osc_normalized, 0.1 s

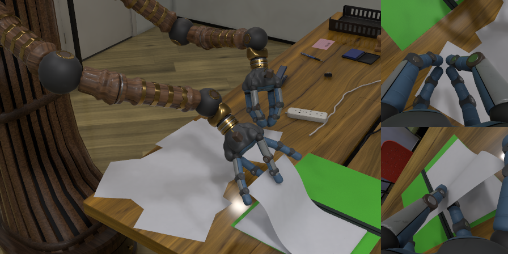R 997 -27 140, 82 -7 -57, -56 5 -83, 0, tips 0 -6 182, 127 0 172, 0 11 184, -126 0 172. L 815 271 111, 42 -41 -81, -9 -91 41, 16, tips 0 17 179, 17 0 179, 0 -18 179, -18 0 179. Base. Camera 1471 -1064 998, -50 69 -52, 82 58 -2

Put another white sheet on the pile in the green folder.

[-0.021, 0.004, -0.125, 0.002, 0.059, 0.000, 1.00, 0.000, 0.000, 0.000, 0.000, 0.000, 0.000, 0.000, 0.000, 0.000, 0.000, 0.000, 0.000, 0.000, 0.000, 0.000, 0.000, 0.000, 0.000, 0.84, 0.000, 0.000, 0.000, 0.000, 0.000, 0.000, 0.000, 0.000, 0.000, 0.000, 0.000, 0.000, 0.000, 0.000, 0.000]
